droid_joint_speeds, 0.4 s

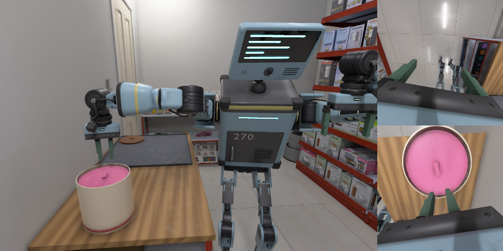R joints 135 -1 92 83 71 90 75, 452 -581 219, -1 -1 -100, 39 -92 1, 27. L joints 133 46 -69 111 113 -115 72, 415 219 323, 0 0 -100, 0 -100 0, 110. Torso joints 401. Base. Camera 1096 -181 516, -96 -14 -26, -14 99 -1

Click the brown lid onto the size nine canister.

[0.10, 0.18, -0.04, 0.51, -0.08, -0.19, -0.79, 0.76, 0.01, 0.00, 0.01, 0.00, 0.01, -0.01, 0.00, 0.00, -0.003, 0.000, 0.000, 0.000]
